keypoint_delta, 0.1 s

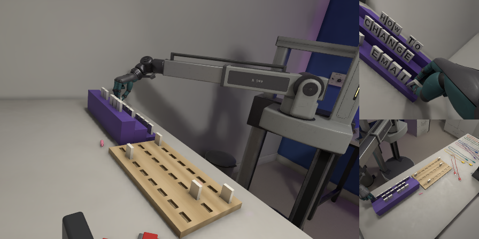R -239 319 1092, -15 96 -23, -70 -27 -66, 5, tips 15 37 122, 23 59 122, 6 56 124, -8 29 64, -17 31 57. Base. Camera 1200, 6 33 94, 99 -17 0

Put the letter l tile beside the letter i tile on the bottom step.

R491499485508503518515510524t498515494i499495499m499488494r500500498l501500501 B500500500
